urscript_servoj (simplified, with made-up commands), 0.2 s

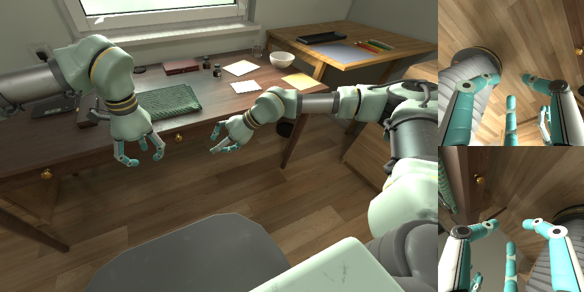R joints 90 61 -103 112 -99 44 27, 515 -202 788, 33 55 -77, -91 -2 -40, 48, tips 0 -32 146, 27 16 146, -28 16 147. L joints 100 17 -90 96 -116 112 40, 478 25 879, 0 0 -100, 100 -4 0, 45, tips 0 30 147, 26 -15 147, -26 -16 147. Torso joints 215. Base. Head -23 46. Camera 100 -33 1252, 64 -27 -72, -39 -92 0
right: servoj([1.5710, 1.0713, -1.8033, 1.9571, -1.7235, 0.7743, 0.4717])
right: rq_move(169)
right: set_thumb([0.000, -0.032, 0.146])
right: set_index([0.027, 0.016, 0.146])
right: set_middle([-0.028, 0.016, 0.147])
left: servoj([1.7531, 0.2933, -1.5786, 1.6766, -2.0312, 1.9461, 0.7066])
left: rq_move(175)
left: set_thumb([0.000, 0.030, 0.147])
left: set_index([0.026, -0.015, 0.147])
left: set_middle([-0.026, -0.016, 0.147])
set_torso([0.215])
set_base([0.000, 0.000, 0.0000])
set_head([-0.3972, 0.8010])

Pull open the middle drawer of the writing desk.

right: servoj([1.3196, 0.9906, -1.6911, 1.7217, -1.5043, 0.3979, 0.2936])
left: rq_move(176)
left: set_thumb([0.000, 0.029, 0.147])
left: set_index([0.026, -0.014, 0.147])
left: set_middle([-0.027, -0.016, 0.147])
set_base([0.000, 0.000, -0.0001])
